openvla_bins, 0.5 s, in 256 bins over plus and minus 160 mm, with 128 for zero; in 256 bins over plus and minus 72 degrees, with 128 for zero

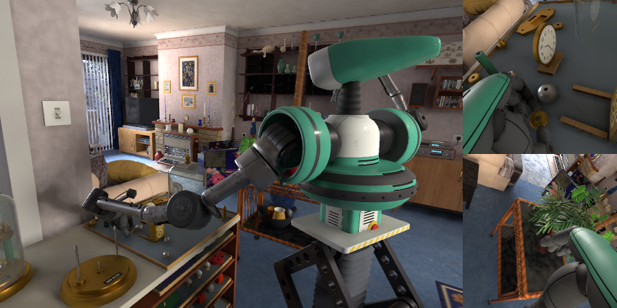R 534 -256 1213, -3 97 23, -47 -21 86, 96, tips 15 -12 123, 21 106 124, 4 106 125, -13 107 122, -28 104 102. L -366 291 935, 31 90 29, 24 23 -94, 10, tips 18 -28 106, 18 -63 108, 6 -44 70, -10 -40 62, -21 -39 56. Base. Camera 1332, 4 -97 -22

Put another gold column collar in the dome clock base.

128 128 128 128 128 128 255 128 128 128 128 128 128 128 128 128 128 128 128 128 128 128 130 117 123 128 126 128 23 128 128 128 128 128 128 128 128 127 128 127 127 128 128 127 128 128 128
